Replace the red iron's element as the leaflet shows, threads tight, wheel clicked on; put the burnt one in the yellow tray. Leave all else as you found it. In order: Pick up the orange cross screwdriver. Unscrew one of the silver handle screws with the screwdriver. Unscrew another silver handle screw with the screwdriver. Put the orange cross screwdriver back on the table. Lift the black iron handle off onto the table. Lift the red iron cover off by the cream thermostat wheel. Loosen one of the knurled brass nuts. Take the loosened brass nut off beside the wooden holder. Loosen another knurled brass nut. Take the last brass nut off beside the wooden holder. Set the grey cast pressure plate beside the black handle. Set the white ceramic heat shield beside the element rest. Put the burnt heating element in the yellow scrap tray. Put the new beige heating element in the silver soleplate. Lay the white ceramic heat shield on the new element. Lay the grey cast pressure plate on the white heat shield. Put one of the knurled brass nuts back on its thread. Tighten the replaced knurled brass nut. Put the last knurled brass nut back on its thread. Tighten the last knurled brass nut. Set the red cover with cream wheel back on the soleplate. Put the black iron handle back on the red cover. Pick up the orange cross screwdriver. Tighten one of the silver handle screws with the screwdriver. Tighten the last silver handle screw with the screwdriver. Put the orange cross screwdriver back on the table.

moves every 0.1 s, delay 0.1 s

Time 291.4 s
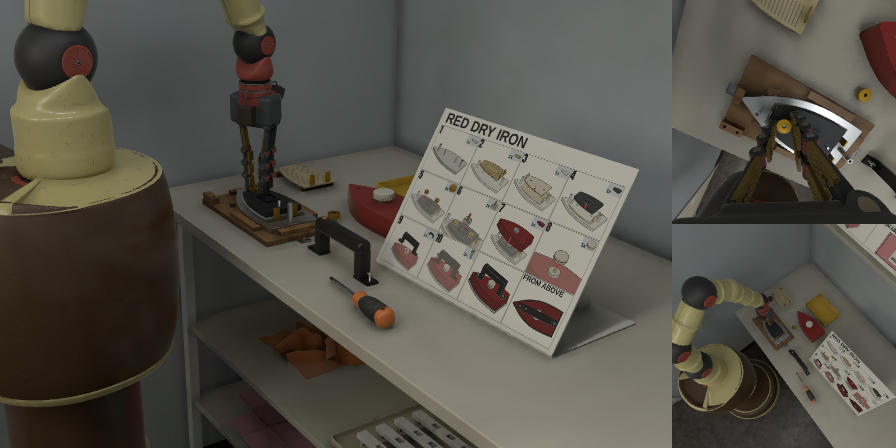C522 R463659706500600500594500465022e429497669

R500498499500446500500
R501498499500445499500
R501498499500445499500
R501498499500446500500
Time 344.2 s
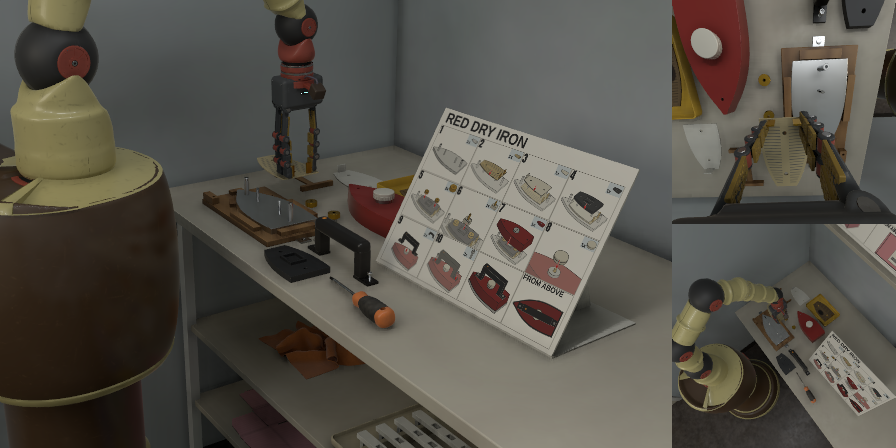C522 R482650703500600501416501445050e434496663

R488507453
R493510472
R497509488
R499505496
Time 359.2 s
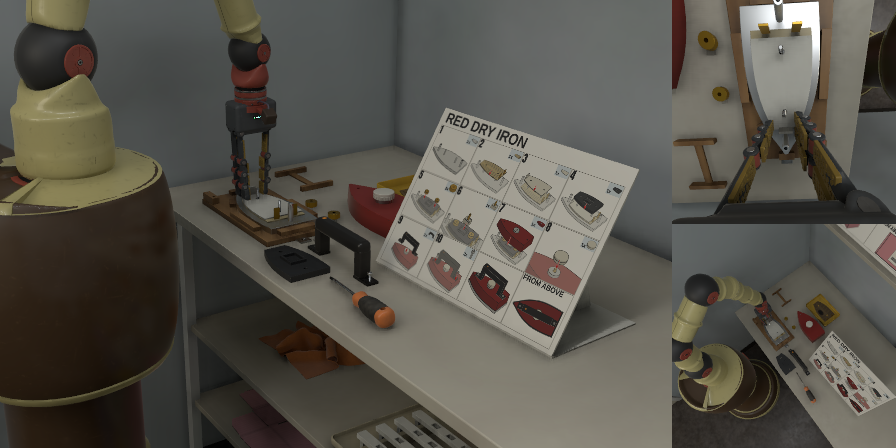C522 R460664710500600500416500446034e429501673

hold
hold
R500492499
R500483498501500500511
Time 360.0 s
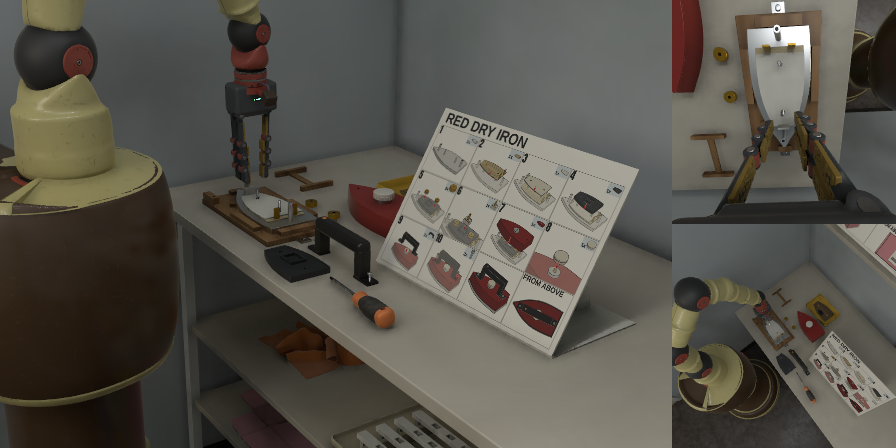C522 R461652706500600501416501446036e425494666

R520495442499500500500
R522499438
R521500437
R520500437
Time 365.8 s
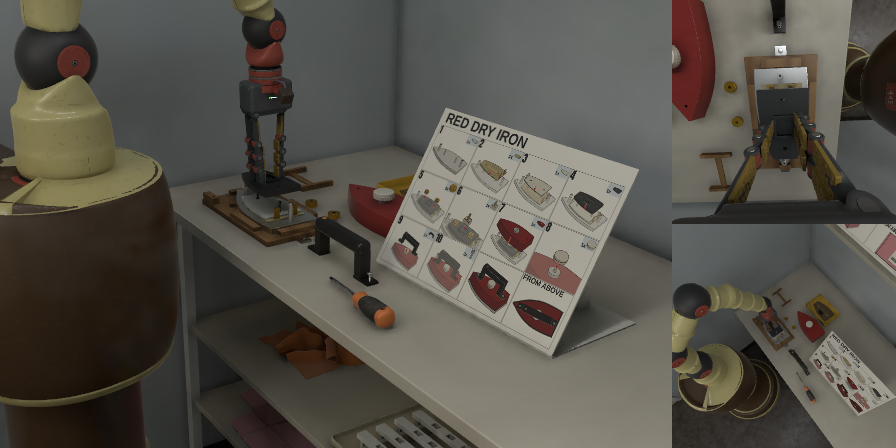C522 R468651695500600499416500445032e427492659

R500498499
hold
hold
hold
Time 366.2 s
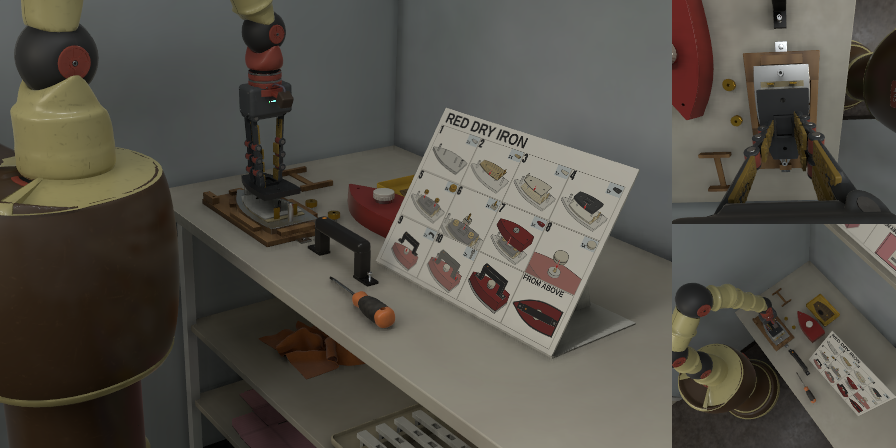C522 R468652696500600500416500445032e427492660

hold
R501496499
hold
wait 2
R500499499
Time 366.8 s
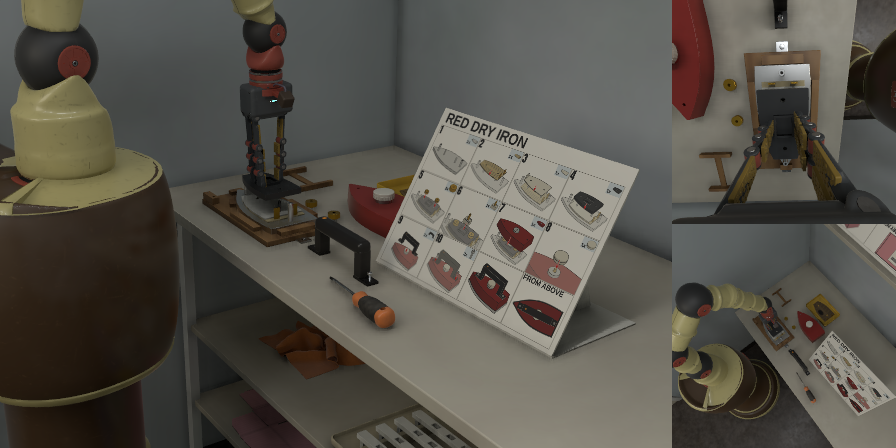C522 R469652696500600500416500445032e428493660

R500502499
R500504499
R500504499
R499502499501500500500
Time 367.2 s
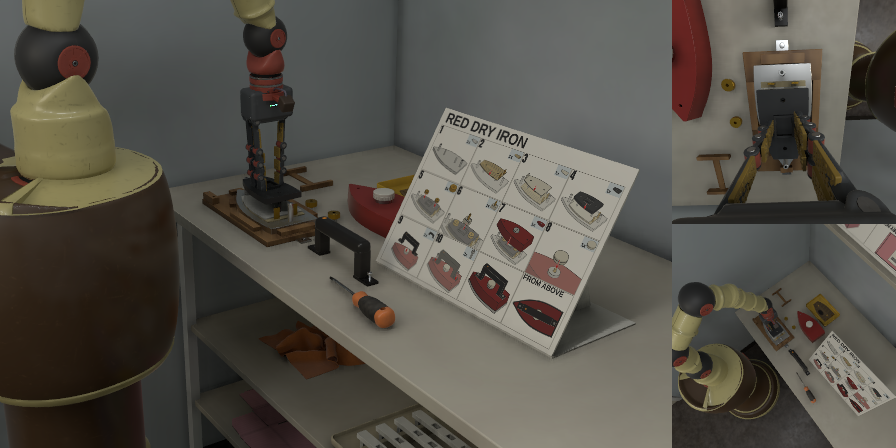C522 R469654696500600500416500445032e429494661

R499500498
hold
R500497499
R500497499
hold
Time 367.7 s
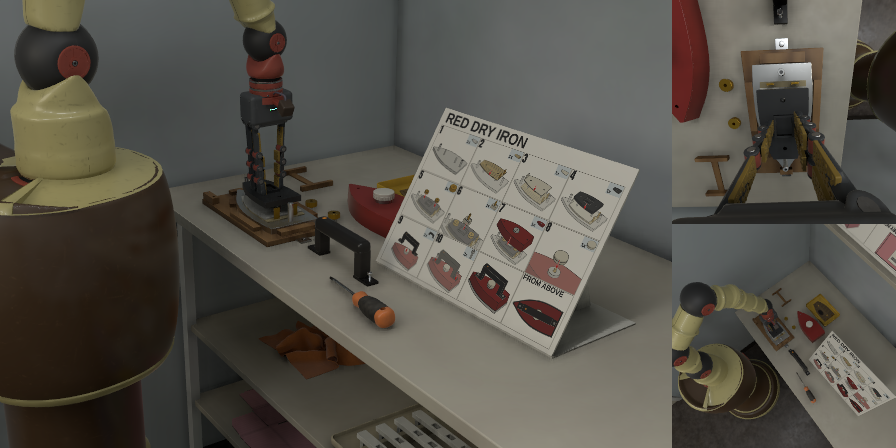C522 R469656696500600500416500445032e430495661

hold
hold
R500502499
R500507499
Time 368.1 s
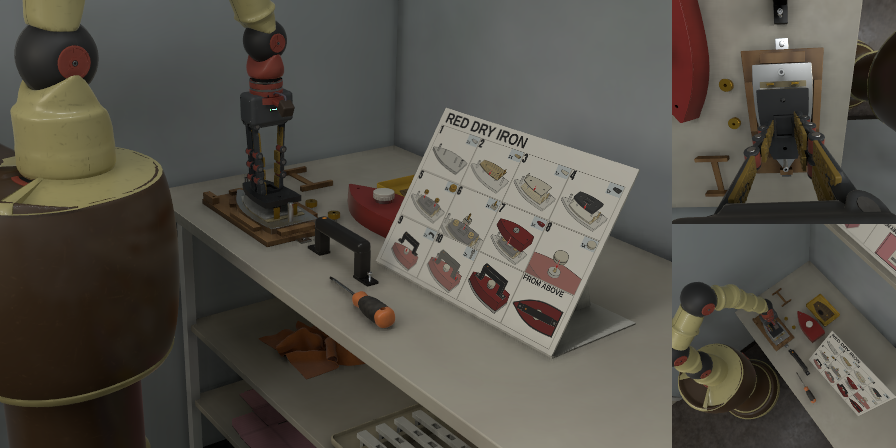C522 R469656696500600500416500445032e430495661

R500509499
R500506499
R500501499
hold
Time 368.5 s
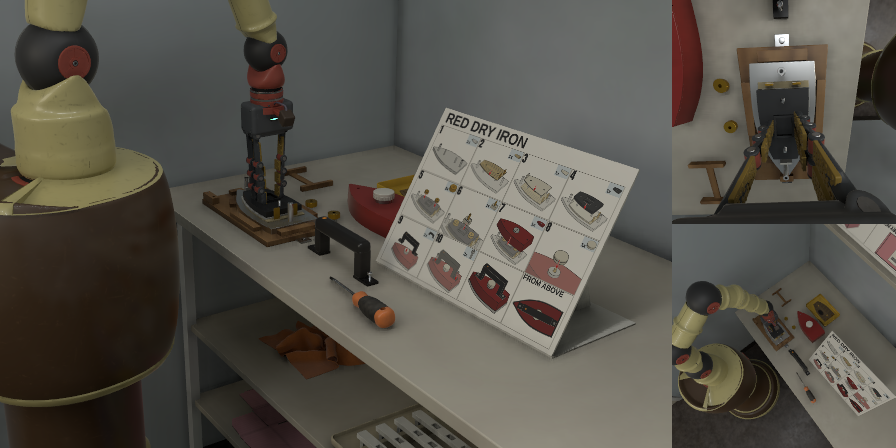C522 R469661696500600500416500445032e432498664

hold
R499499499500500500512
hold
hold
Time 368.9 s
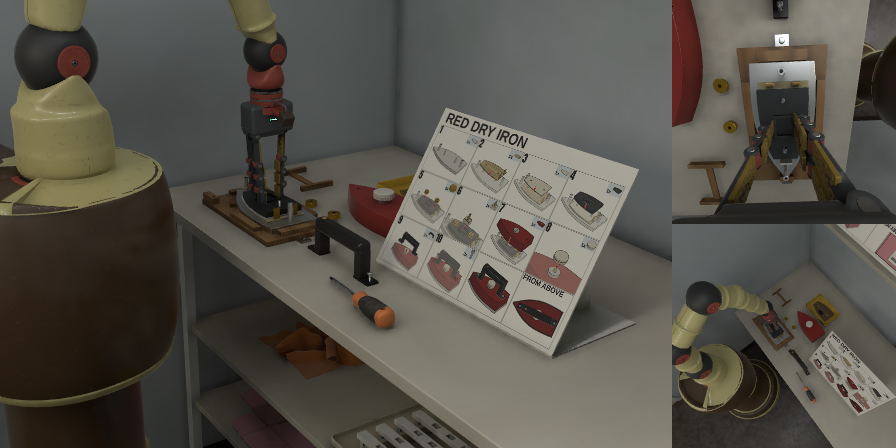C522 R469661696500600500416500445032e433498664

hold
hold
hold
hold
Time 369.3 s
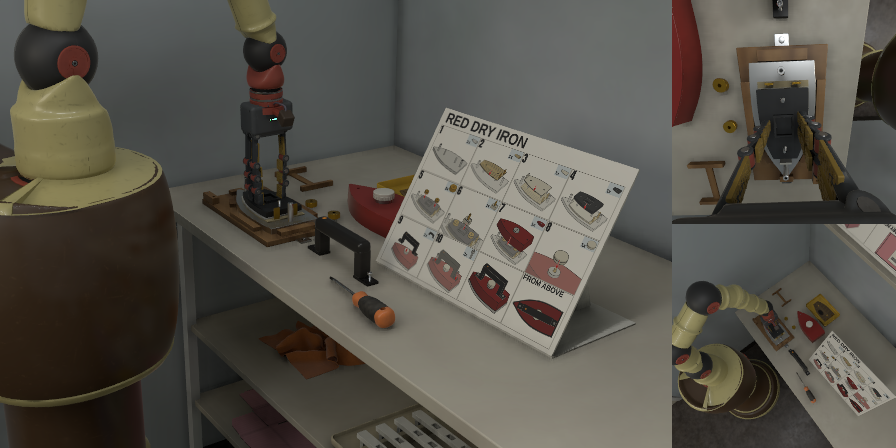C522 R469661696500600500416500445045e432498664

hold
R500492499
R501484499500499500491
R506477499500493500500
R514475499500484500500
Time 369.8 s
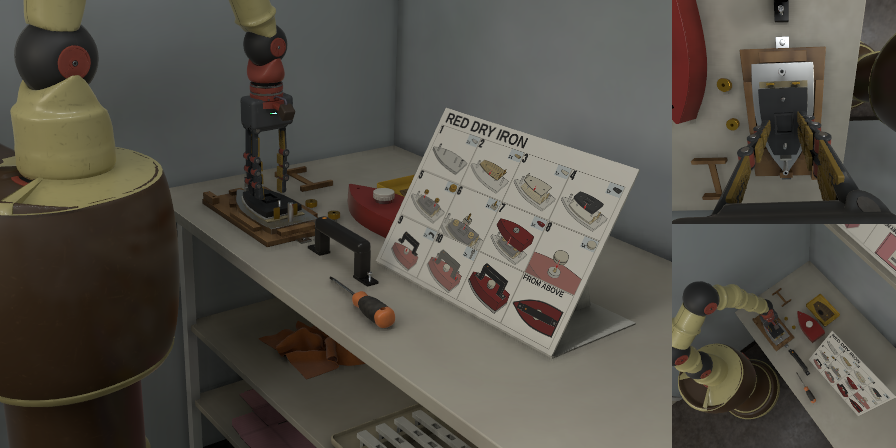C522 R469657696500600500418500443045e431496663

R525482500500471500500
R535492501500460500500
R541501501499453500500
R542507501500450499500
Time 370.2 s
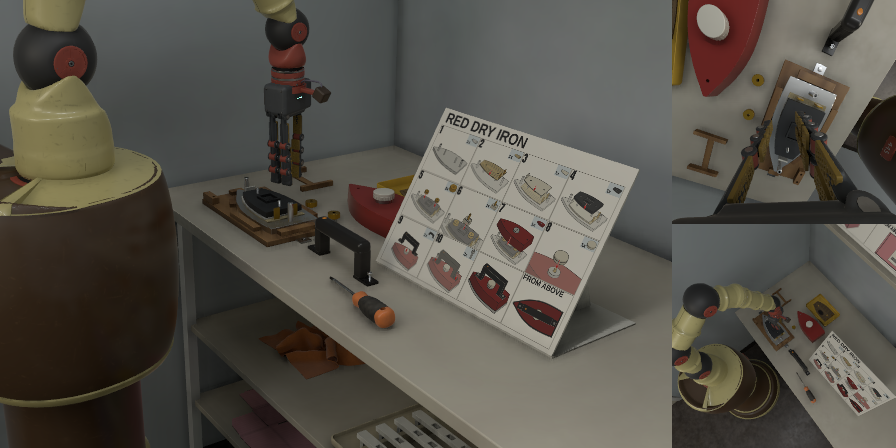C522 R484651696499600500462500407036e436496661

R540514501500451499500
R537519500500455499500
R527517500500467499500
R515511500500480499500
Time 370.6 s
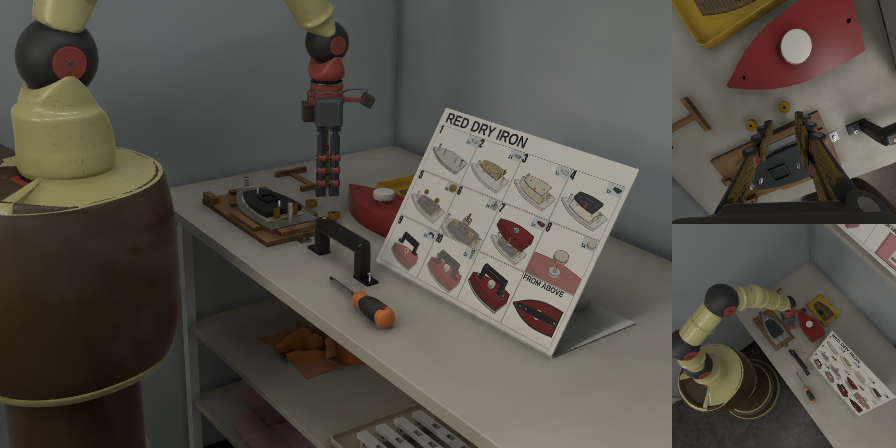C522 R499658697499600500521500402036e446502663

R505504499500491498500
R500500499
hold
hold
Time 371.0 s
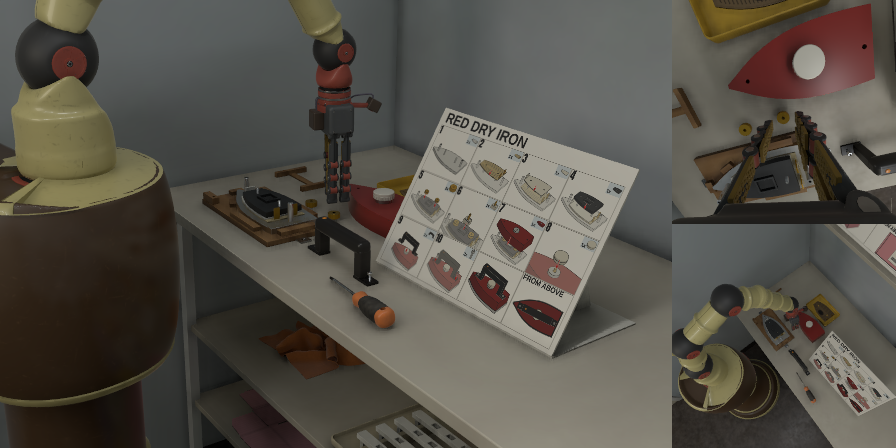C522 R501660697500600500533500406036e449505664

hold
hold
R500509500
R500518500
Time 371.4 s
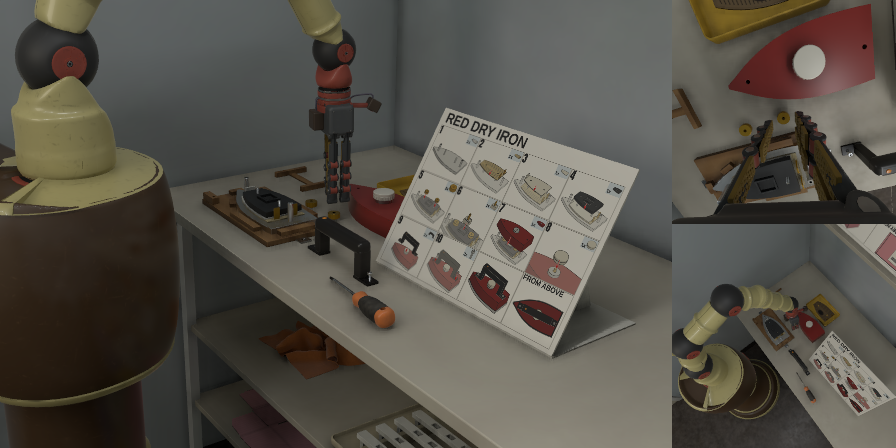C522 R501661697500600500533500405036e449505664

R500520500
R501515500501499500500
R500507500
R498501499500500500500
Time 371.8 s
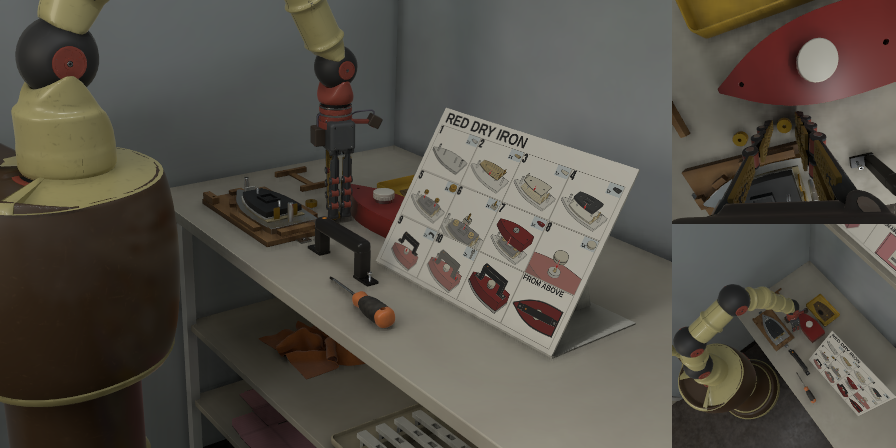C522 R502669698500600500533500406036e453511667

hold
R499498499500500500480
hold
hold
hold
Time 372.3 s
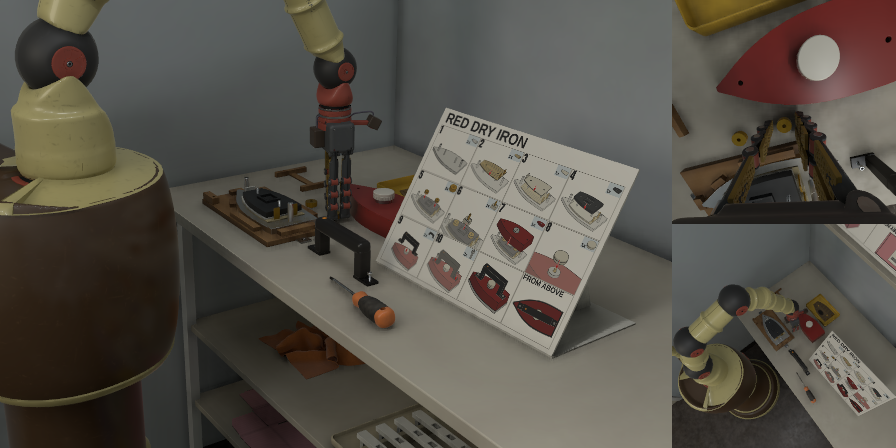C522 R501669697500600500533500406036e453511667

hold
hold
hold
hold
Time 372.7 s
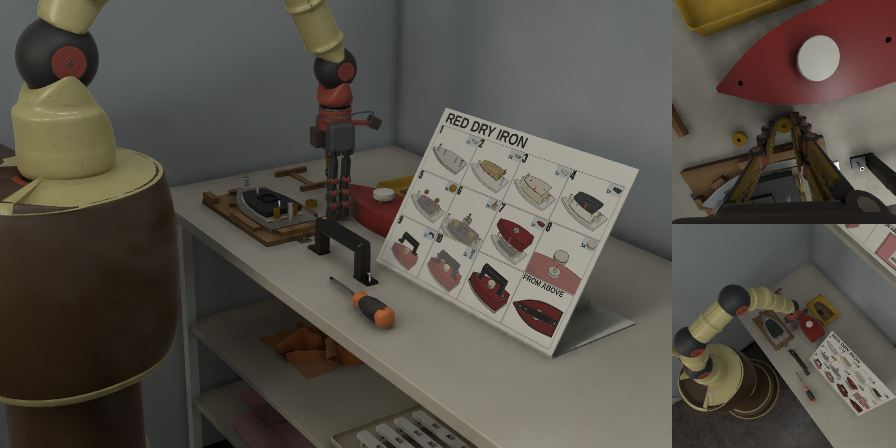C522 R501669697500600500533500406023e453511667

hold
hold
R500498499500500500490
hold
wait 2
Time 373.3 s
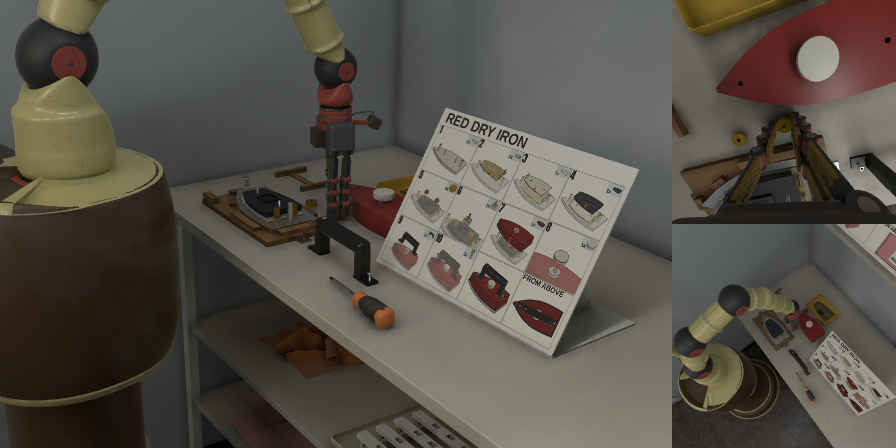C522 R502669697500600500533500406022e453511667

hold
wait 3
R499498500
hold
hold
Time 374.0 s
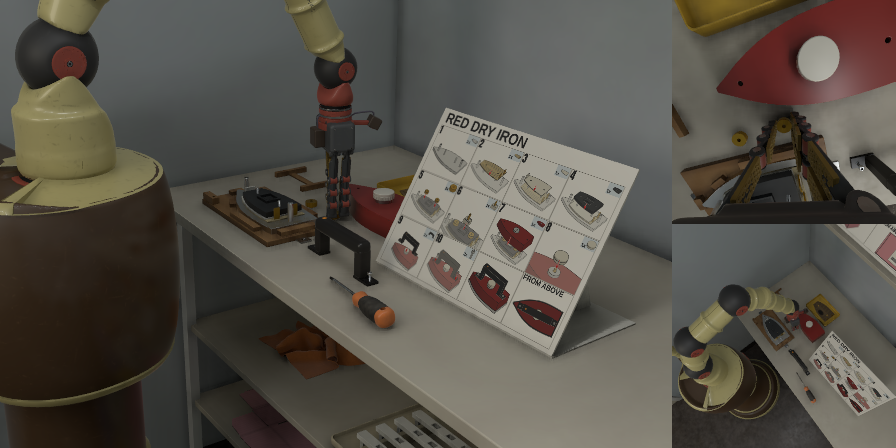C522 R501669698500600500533500406022e453511667

R499499499
hold
R499497499
R499492499
R498485499
R492474496
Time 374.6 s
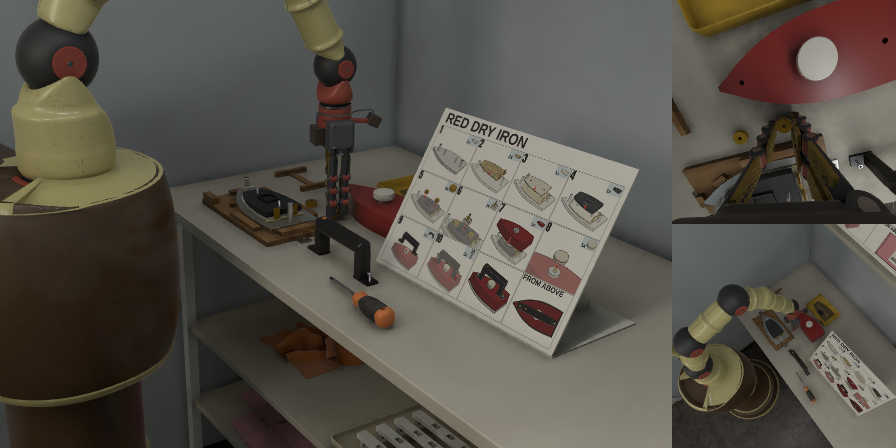C522 R501668697500600500533500406022e453510666

R484466493500499500500
R472465488500498500500
R462469484
R457477483500498501500
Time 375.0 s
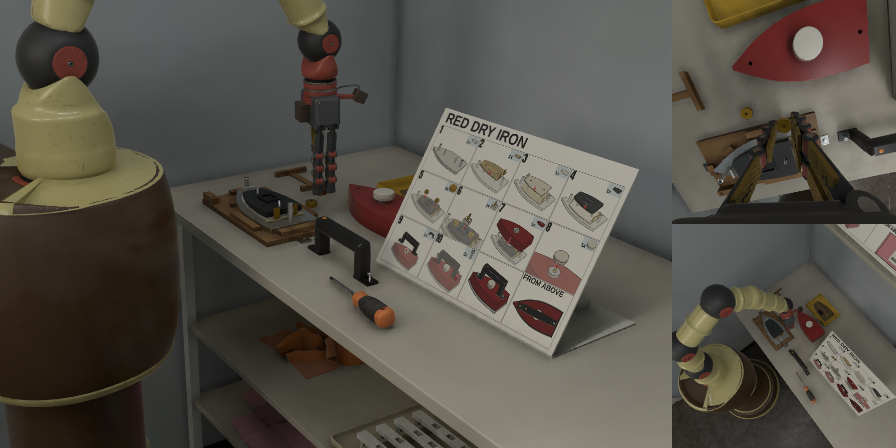C522 R492654694501600501535500406022e443500661

R458486484500497501500
R467498487
R477506490499499501500
R488509494
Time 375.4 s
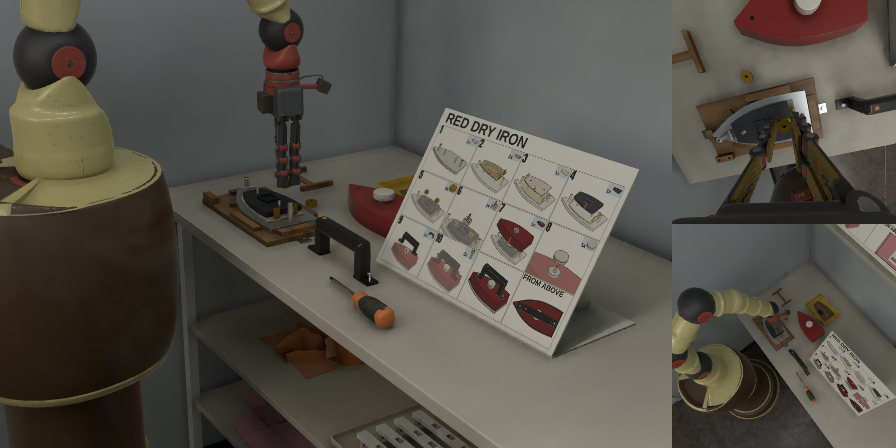C522 R476650688501600501537500407022e431492655

R496508498500499501500
hold
hold
R499498498
